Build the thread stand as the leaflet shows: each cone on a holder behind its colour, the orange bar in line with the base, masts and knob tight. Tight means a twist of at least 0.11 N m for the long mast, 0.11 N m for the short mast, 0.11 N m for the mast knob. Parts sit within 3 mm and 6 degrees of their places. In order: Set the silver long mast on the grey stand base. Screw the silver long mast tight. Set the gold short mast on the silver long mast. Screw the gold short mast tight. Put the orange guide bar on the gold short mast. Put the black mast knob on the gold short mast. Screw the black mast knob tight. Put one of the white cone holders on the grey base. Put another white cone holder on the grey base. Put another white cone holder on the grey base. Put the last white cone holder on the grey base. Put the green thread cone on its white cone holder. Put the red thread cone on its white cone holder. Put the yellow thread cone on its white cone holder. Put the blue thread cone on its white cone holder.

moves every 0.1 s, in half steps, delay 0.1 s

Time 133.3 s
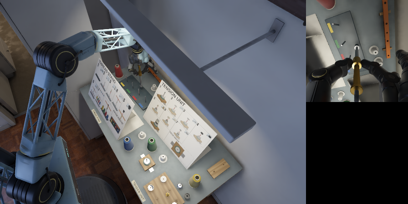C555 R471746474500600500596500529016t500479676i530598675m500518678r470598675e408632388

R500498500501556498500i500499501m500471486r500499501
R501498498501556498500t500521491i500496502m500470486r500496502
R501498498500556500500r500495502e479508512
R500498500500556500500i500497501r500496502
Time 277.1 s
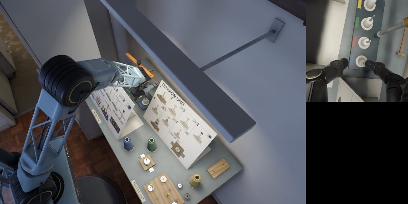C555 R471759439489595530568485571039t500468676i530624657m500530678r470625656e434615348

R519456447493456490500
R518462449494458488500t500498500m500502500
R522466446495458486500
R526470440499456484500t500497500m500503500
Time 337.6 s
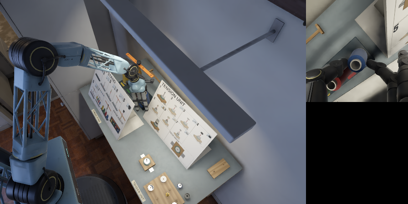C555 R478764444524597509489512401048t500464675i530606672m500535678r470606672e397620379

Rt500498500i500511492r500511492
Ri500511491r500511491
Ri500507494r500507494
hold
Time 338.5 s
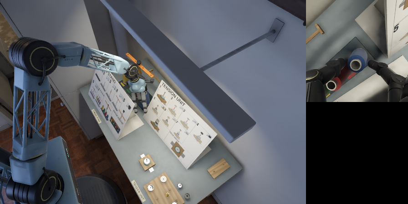C555 R478764444524597509489512401052t500461675i530624657m500536678r470624657e397620379

R497464498503496500500
R494450495504492498500
R493436493505484496500
R489422492509472494500
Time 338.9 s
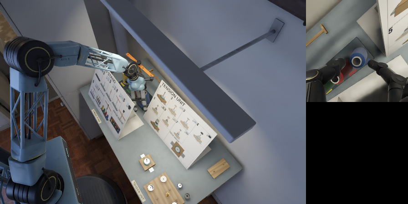C555 R477757444525596512492514401052t500461675i530624657m500536678r470625657e396616374

R489410487511462491500
R491400486511454488500
R488396489509450487500
R485396489505450486500
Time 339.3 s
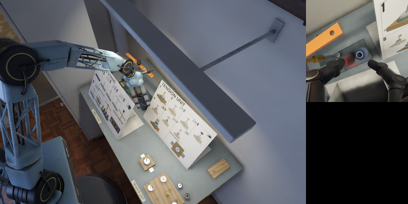C555 R475736442526593527523521405052t500461675i530625657m500536678r470625657e395601350

R482402487502454487500
R478416486498460489500
R481432486495468489500
R484448488495476494500
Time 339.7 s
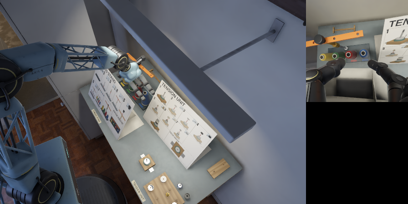C555 R471718439525590536552519416052t500461675i530625657m500536678r470625657e393596337

R487466493495484496500
R495484496
R498496499500498500500
hold
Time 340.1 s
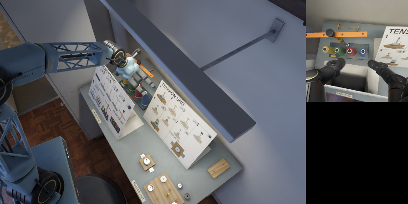C555 R469710438524590536563514423052t500461675i530625657m500536678r470625657e391593330

hold
hold
hold
hold
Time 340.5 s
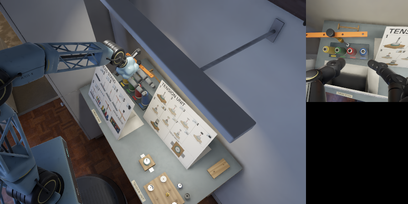C555 R469710438524590537563515423052t500461675i530625657m500536678r470625657e391593330

hold
hold
hold
hold
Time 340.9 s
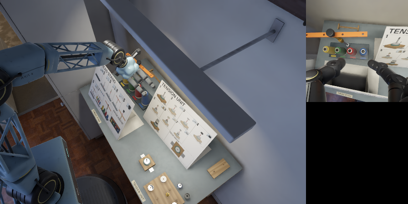C555 R469710438524590537563515423052t500461675i530625657m500536678r470625657e391593330

hold
hold
hold
hold
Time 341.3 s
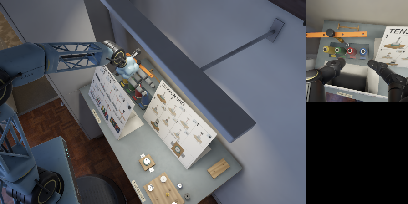C555 R469710438524590537563515423052t500461675i530625657m500536678r470625657e391593330

done
